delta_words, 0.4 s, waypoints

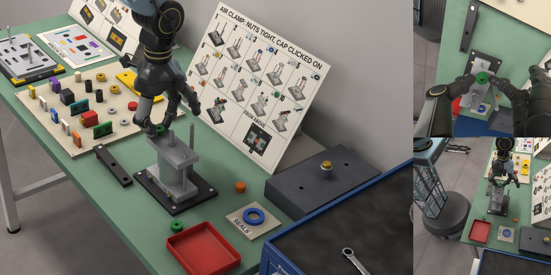R -78 828 1159, 0 100 0, 58 0 81, 27, tips 0 -26 175, 30 104 172, 0 24 178, -30 103 172. Base. Camera 981, 2 60 80, 100 -4 0

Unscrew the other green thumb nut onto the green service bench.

R right 0 cw 48 open 1t500500499i500501499m500499500r500500500 B500500500
